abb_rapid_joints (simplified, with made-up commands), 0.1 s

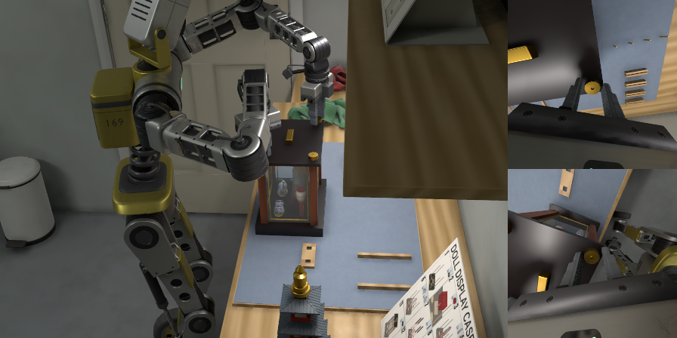R joints 93 50 -79 133 -79 98 -27, 304 -154 269, 0 0 -100, -93 -36 0, 34. L joints 110 10 -108 76 113 -81 25, 485 12 270, 0 0 -100, 59 81 0, 34. Torso joints 465. Base. Camera 217 -1664 1186, 4 84 -54, 99 -8 -6
T_ROB_R: MoveAbsJ [93.0,49.5,-79.1,133.1,-79.5,98.1,-26.7], v10, fine, tool0;
T_ROB_R: g_MoveTo 33.8;
T_ROB_L: MoveAbsJ [110.0,9.6,-108.4,75.8,112.9,-81.4,25.2], v10, fine, tool0;
T_ROB_L: g_MoveTo 34.3;
Set_torso [464.9];
Set_base [0.0,0.0,0.0];

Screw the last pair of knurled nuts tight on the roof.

T_ROB_R: MoveAbsJ [91.8,49.3,-78.0,133.0,-79.8,98.8,-52.2], v50, fine, tool0;
T_ROB_L: MoveAbsJ [111.7,8.9,-111.0,75.6,115.4,-79.8,49.8], v150, fine, tool0;
